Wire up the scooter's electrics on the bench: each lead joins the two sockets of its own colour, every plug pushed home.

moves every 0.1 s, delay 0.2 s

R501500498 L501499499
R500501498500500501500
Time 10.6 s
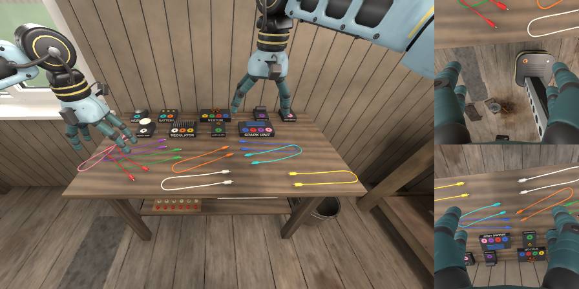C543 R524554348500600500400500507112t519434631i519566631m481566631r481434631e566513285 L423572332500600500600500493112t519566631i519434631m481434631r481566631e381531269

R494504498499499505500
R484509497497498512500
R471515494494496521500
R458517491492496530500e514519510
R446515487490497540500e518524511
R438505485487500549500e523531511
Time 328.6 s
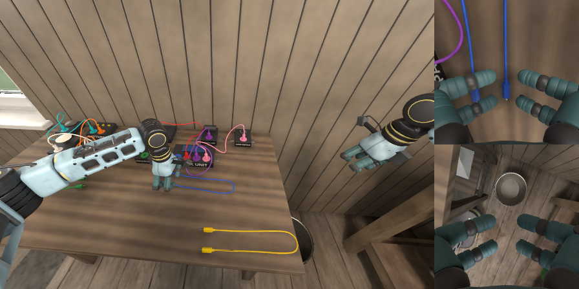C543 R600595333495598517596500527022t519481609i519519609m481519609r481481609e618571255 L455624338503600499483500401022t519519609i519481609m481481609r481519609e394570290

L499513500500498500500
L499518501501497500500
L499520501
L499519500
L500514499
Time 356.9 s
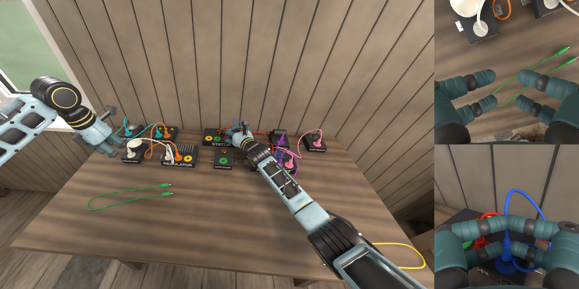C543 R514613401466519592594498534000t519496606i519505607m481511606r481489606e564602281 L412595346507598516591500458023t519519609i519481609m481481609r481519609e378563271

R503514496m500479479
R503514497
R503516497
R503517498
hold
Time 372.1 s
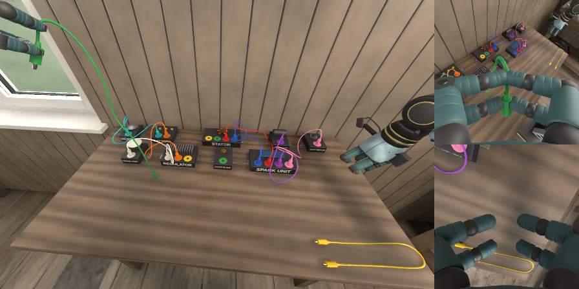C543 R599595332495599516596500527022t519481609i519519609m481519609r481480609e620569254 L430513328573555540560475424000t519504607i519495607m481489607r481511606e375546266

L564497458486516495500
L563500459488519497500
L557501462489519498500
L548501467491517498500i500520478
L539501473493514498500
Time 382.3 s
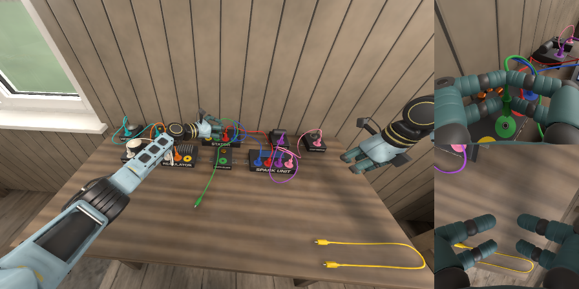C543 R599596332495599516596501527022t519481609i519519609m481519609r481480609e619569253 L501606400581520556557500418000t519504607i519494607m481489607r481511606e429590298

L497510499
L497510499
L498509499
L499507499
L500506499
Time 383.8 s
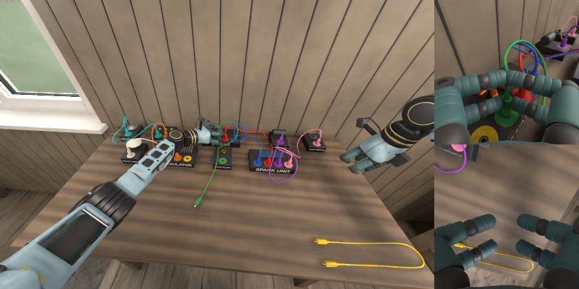C543 R599596332495598517596501527022t519481609i519519609m481519609r481480609e619569254 L500614401581519556557501418000t519504607i519494607m481489607r481511606e432592298

L497514498
L497512498
L497512498
Li500521477
hold
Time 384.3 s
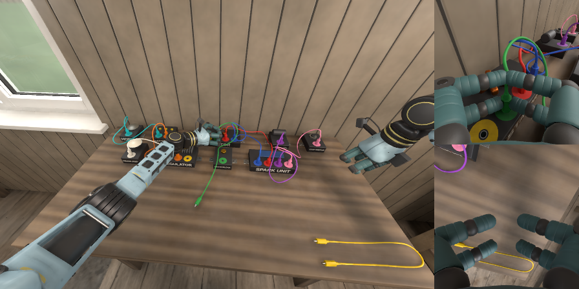C543 R599596333495598517596500527022t519481609i519519609m481519609r481480609e619569255 L499615401581519556557501418000t519504607i519494607m481489607r481510607e433593298

hold
hold
L498511499500500499500
hold
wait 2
Lr500480480
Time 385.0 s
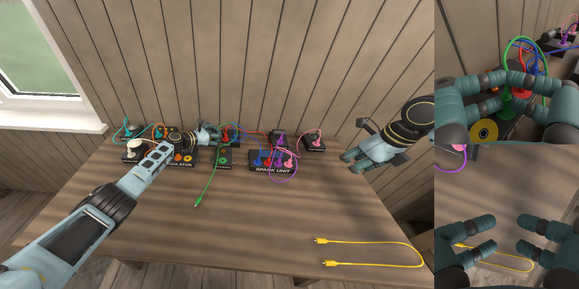C543 R599595333495598517596500527022t519481609i519519609m481519609r481480609e619569255 L499616401581519556557501418000t519504607i519494608m481489607r481510606e433593298

L499509499t500488489i500519480m500519482r500482483
L500504499t500498496i500508491m500509492r500491492
L500501499t500510501i500493499m500496500r500504500
L500499499t500515503i500487502m500491503r500509503
L500497498501500499500t500515503i500485502m500491503r500510503
Lt500510502i500488502m500491503r500509503
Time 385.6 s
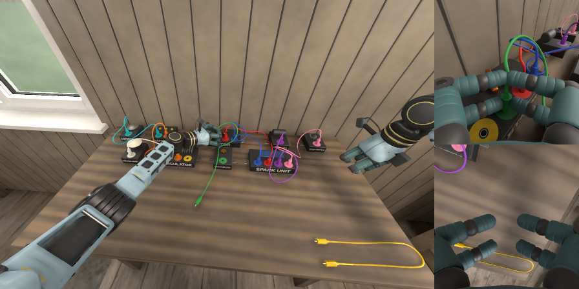C543 R599596332495599516596501527022t519481609i519519609m481519609r481480609e619569255 L499615400581519556557500418000t519509606i519492607m481488606r481512606e432593297

L498496497t500503500i500495501m500497501r500504501
L496498497t500499500i500499500r500501500e495498501
L493498496i500501500m500501500r500499500
L490497493
L485492490
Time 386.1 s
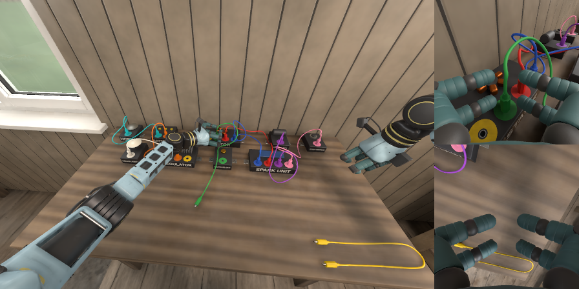C543 R599595332495598516596501527022t519481609i519519609m481519609r481480609e619569254 L499615399581518556557501418024t519520609i519480609m481480609r481520609e430593296

L480483487
L476469484498501502500
L474453481495501507500
L475446476489500512500
L478451468481498516500
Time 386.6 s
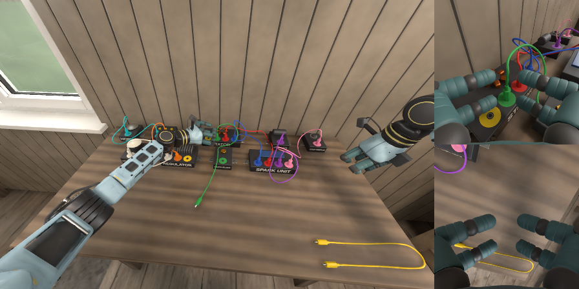C543 R599595332495599516596501527022t519481609i519519609m481519609r481480609e620569253 L492608394580520556557500418022t519519609i519481609m481481609r481520609e419593293

L483466460475496519500
L489486454472494521500
L494502450471492523500
L497512448470490524500
L499517448470488525500
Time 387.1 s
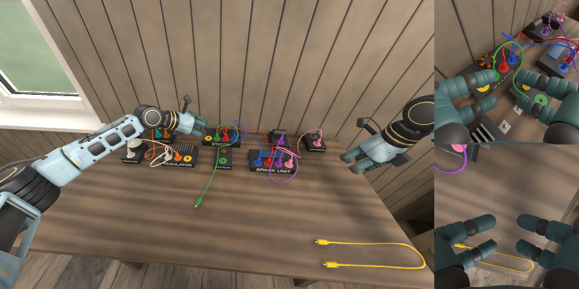C543 R599595332495599516596501527022t519481609i519519609m481519609r481480609e620569254 L485594379569555547562490422022t519519609i519481609m481481609r481519609e399572294

L499519447471487526500e515479514
L499519446473486526500e520481516
L498519445475485526500
L498522443477485526500
L498528443479485525500
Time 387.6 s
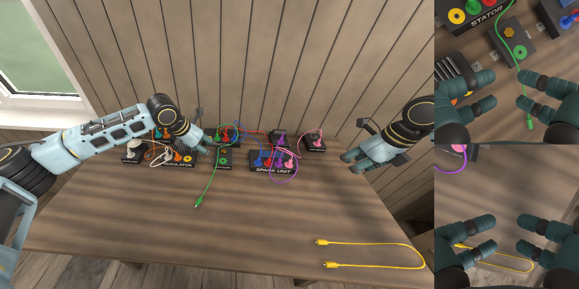C543 R599596332495599516596500527022t519481609i519519609m481519609r481480609e620569253 L484602356535590526579486441022t519519609i519481609m481481609r481519609e401562297

L498535446483486521500
L499541453489489514500
L499540464494492508500e506513501
L499533475
L499522485
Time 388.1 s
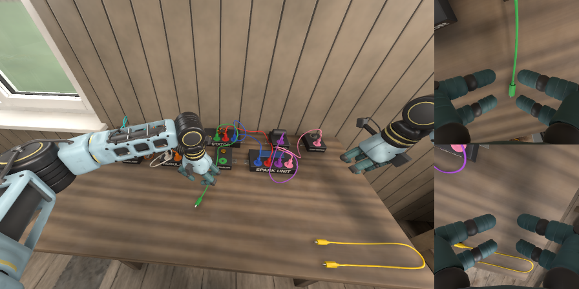C543 R599596332495599516596501527022t519481609i519519609m481519609r481480609e619569253 L483617333504600506592499461022t519519609i519481609m481481609r481519609e409562302

L499511492499500500500
hold
hold
hold
hold
hold
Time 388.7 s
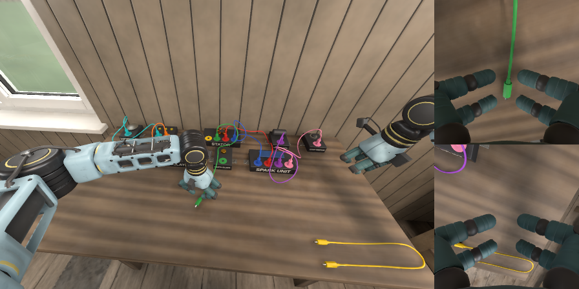C543 R599596332495599516596501527022t519481609i519519609m481519609r481480609e619569254 L483624328502600504593499463022t519519609i519481609m481481609r481519609e409566301

L499500500
L500501500
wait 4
Le502513498
Le503526495
Le505536492
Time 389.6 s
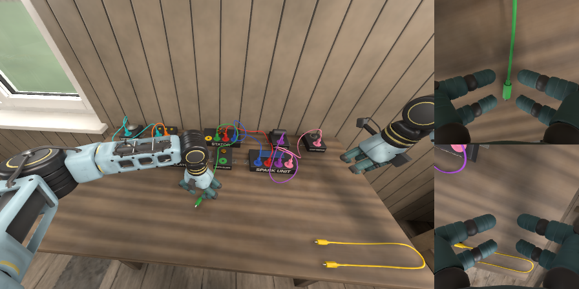C543 R599596332495599516596501527022t519481609i519519609m481519609r481480609e619569254 L483625328502600504593499463022t519519609i519481609m481481609r481519609e409566301

Le507539490
Le510538489
Le509529491
hold
hold
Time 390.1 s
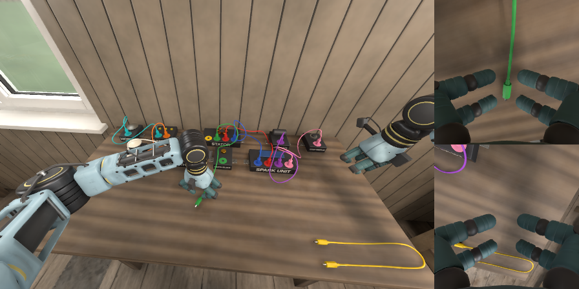C543 R599595332495599516596501527022t519481609i519519609m481519609r481480609e620569254 L483624328502600503593499463022t519519609i519481609m481481609r481519609e411579298

hold
hold
L499503499500501500500
L499507498500503501500
L500513498500504501500
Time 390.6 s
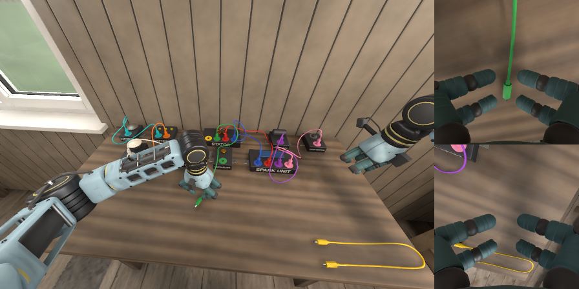C543 R599596332495599516596501527022t519481609i519519609m481519609r481480609e619569254 L483625328502600503593499463022t519519609i519481609m481481609r481519609e412584297

L500517498500505501500
L500519498500504500500
L500518498500503500500
L500514498
L499510499
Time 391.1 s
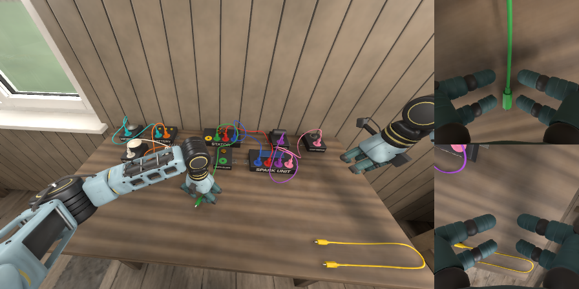C543 R599596332495599516596501527022t519481609i519519609m481519609r481480609e619569254 L483631328501600503590500457022t519519609i519481609m481481609r481519609e413585296

hold
L499505499r500500501
hold
hold
Lt500495500i500505500m500504501r500496501
hold
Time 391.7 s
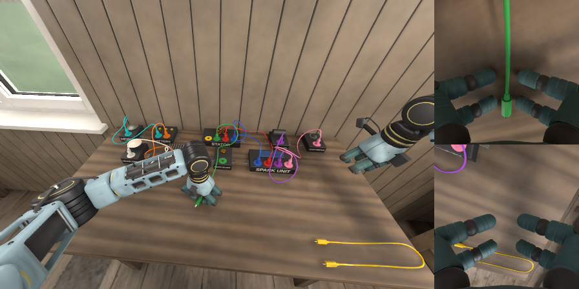C543 R599596332495598516596501527022t519481609i519519609m481519609r481480609e619569254 L483634328501600503590500457022t519519609i519481609m481481608r481519608e413586296

hold
Lt500496501i500504501m500504502r500497502
Lt500496501i500504501r500497502
Lt500496501i500504501m500503502r500497502
Lt500495500i500505500m500498501r500502501
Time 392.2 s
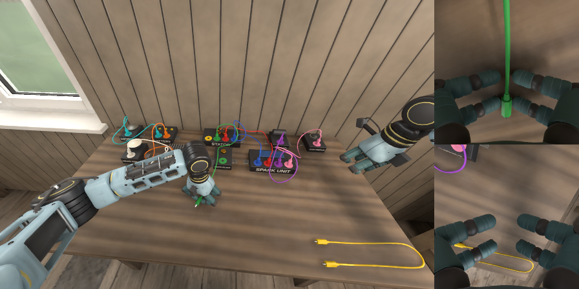C543 R599596332495598516596501527022t519481609i519519609m481519609r481480609e619569254 L483634328501600503590500457011t519513609i519486609m481486608r481514607e413586296

Lt500495500i500505500r500502501
Lt500495500i500505500
Lt500495501
Lt500494495i500510493m500509495r500491495
Lt500488489i500519483m500519486r500482486
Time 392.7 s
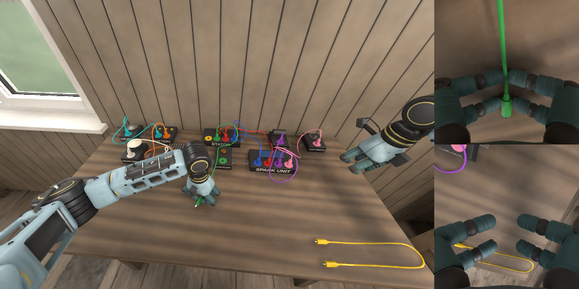C543 R599596332495598516596501527022t519481609i519519609m481519609r481480609e619569254 L483634328501600503590500457001t519507609i519490609m481486608r481514608e413586296

L498504500500500500500t500484483i500524473m500524477r500477477
Li500523475m500522479r500479479
Lt500485485i500522476m500521480r500479480
Lt500487488i500520479r500479481
hold
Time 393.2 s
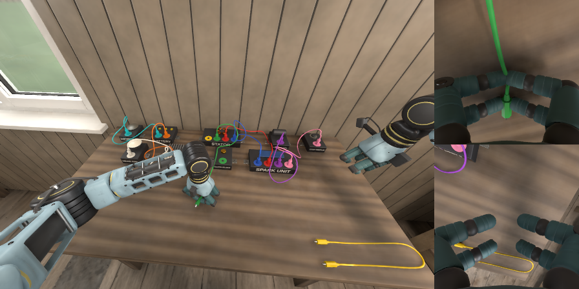C543 R599596332495598516596501527022t519481609i519519609m481519609r481480609e619569254 L483634328501600503590501457000t519504606i519495606m481489606r481511606e413587296

hold
L499495499
L499486499501500500500
L499472500503501498500
L500460500507501496500r500479480
L503450505515503490500
L506445511523504485500
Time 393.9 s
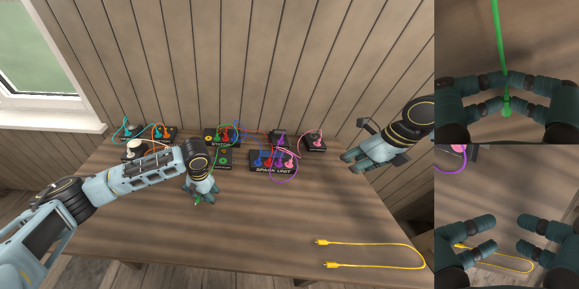C543 R599596332495599516596501527022t519481609i519519609m481519609r481480609e619569253 L483628328502600505590500456000t519504606i519495606m481489607r481511607e412585296

L511448519529505480500m500521479
L514454525533506478500t500487488r500479479e475493488
L518464531535506478500e477499486
L519472535537505478500
L520479537537504477500
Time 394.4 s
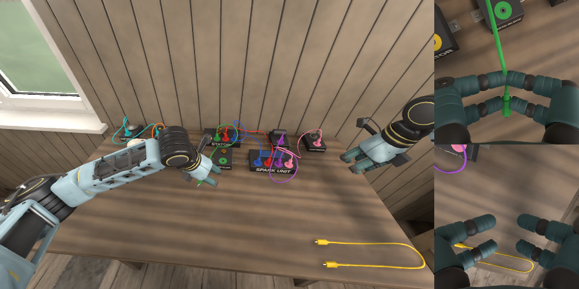C543 R599596332495599516596501527022t519481609i519519609m481519609r481480609e620569254 L488607336527588540587497450000t519504606i519495606m481489607r481511607e404581294

L520484538538504477500
L520491538537503478500
L521499539536503479500
L520511537530502482500
L519521533523502486500
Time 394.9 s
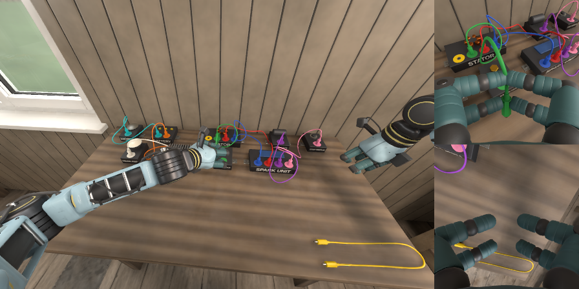C543 R599595332495599516596501527022t519481609i519519609m481519609r481480609e620569254 L498598354551543575583498444000t519504606i519495606m481489607r481511607e399587286

L514525525514501492500
L510522517e524524490
L505515509
hold
hold
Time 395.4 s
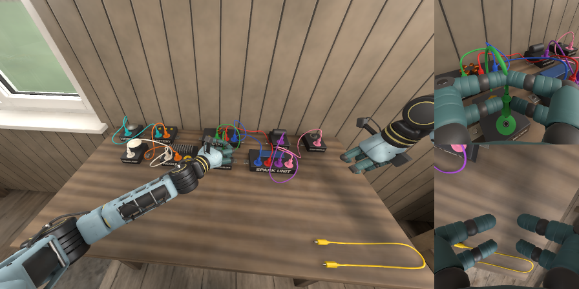C543 R599595332495599516596501527022t519481609i519519609m481519609r481480609e619569254 L505605367557514581582501442000t519504606i519495606m481489607r481511607e409602280

hold
hold
L499503499
L499507499
L499509499
L499510498
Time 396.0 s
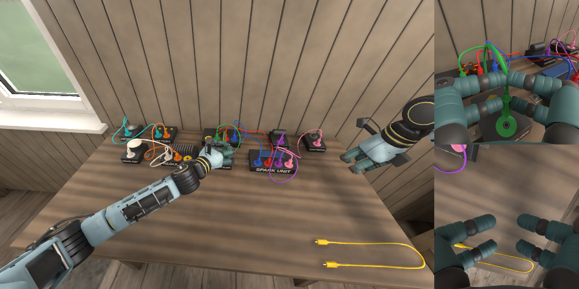C543 R599596332495599516596501527022t519481609i519519609m481519609r481480609e619569254 L505606367557514581582501442000t519504606i519495606m481489607r481511607e411604279

L499510498
L499509499
L499507500
L500506500
L500505500
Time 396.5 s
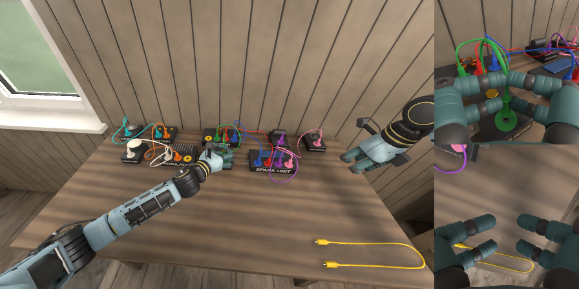C543 R599596332495599516596501527022t519481609i519519609m481519609r481480609e619569254 L505610367557514581582501442000t519504606i519495606m481489607r481511607e412606277

L500504500
L499504500
L499504499
L498506498
L497507497
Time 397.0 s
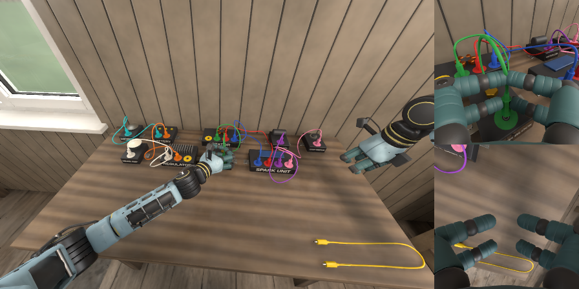C543 R599596332495598516596501527022t519481609i519519609m481519609r481480609e619569254 L505613368557514581582501442000t519504606i519495606m481489607r481511607e413607276

L497509497
L497510497
L498511498
L498513498
L498511498
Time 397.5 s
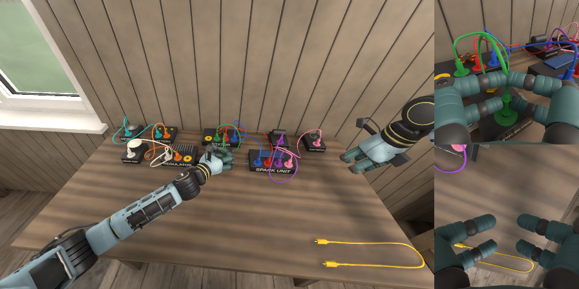C543 R599596332495598517596501527022t519481609i519519609m481519609r481480609e619569254 L505614367557513581582501442000t519504606i519495606m481489607r481511607e413608276

L498513498e506509491
hold
hold
Lr500480480
hold
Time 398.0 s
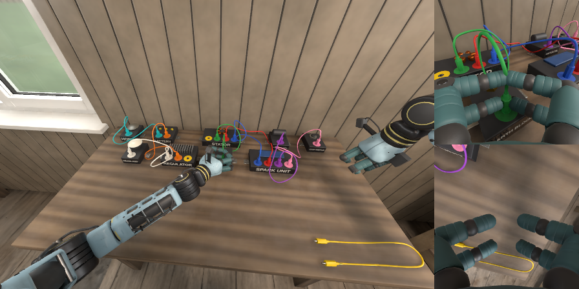C543 R599595333495598517596500527022t519481609i519519609m481519609r481480609e620569255 L505615367557513581582501442000t519504606i519495606m481489607r481510606e414609275

hold
L499508499t500489490i500517483m500520482r500482483
L499504499t500498496i500507493m500510491r500491492
L499501499t500510502i500492501m500497500r500504501
L499499499t500515503i500486503m500492502r500509503
Lt500515504i500485504m500492502r500510503
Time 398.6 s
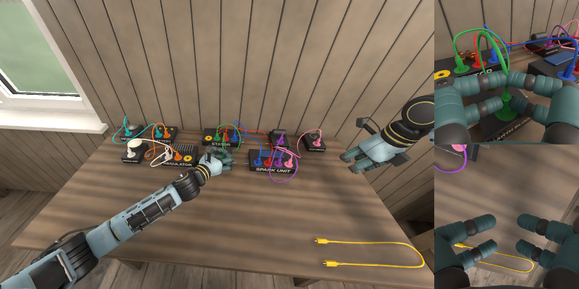C543 R599595333495598517596500527022t519481609i519519609m481519609r481480609e619569255 L504615367557514581582501442000t519505606i519495606m481488607r481510607e414609275

L499496499t500509502m500492502r500509502
L498497497t500502501i500496501m500497501r500504501
L497498495t500499500r500501500
L494498492i500501500m500501500r500499500
L492496489
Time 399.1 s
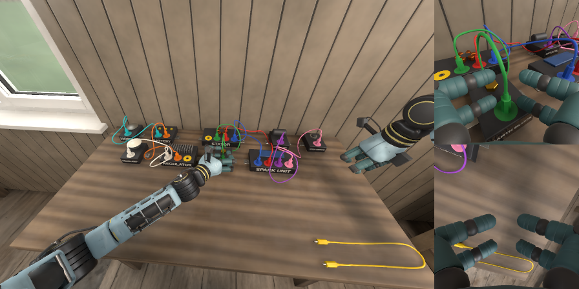C543 R599595332495598516596501527022t519481609i519519609m481519609r481480609e619569254 L504614366557514581582501442024t519520609i519480609m481480609r481521609e413609273

L488489483r500499500
L484481478
L479470470496500504500
L477465463491501510500e457462511
L484469458488503521500
